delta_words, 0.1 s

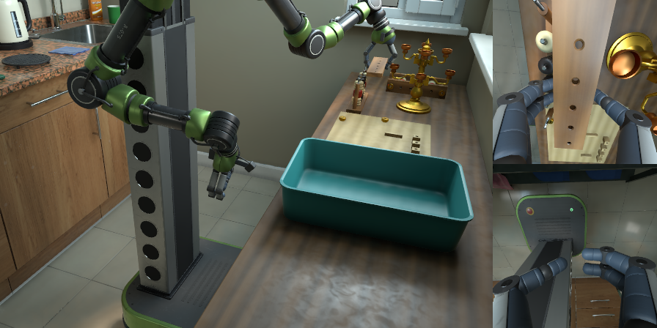R -54 634 1034, -12 99 3, -29 -1 -96, 19, tips 0 -19 130, 12 18 131, -12 17 130. L 546 441 1742, 0 100 0, 94 0 -35, 51, tips 0 33 144, 12 -35 146, -12 -35 146. Base. Camera 1376, 1 46 89, 100 -3 0

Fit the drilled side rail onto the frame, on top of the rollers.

R right 0 tipaway 0 open 1t500500500i500500499m500500500 L left 37 down 1 away 13 cw 2 tipleft 1 close 15t500467488i500531490m500531491 B500500500
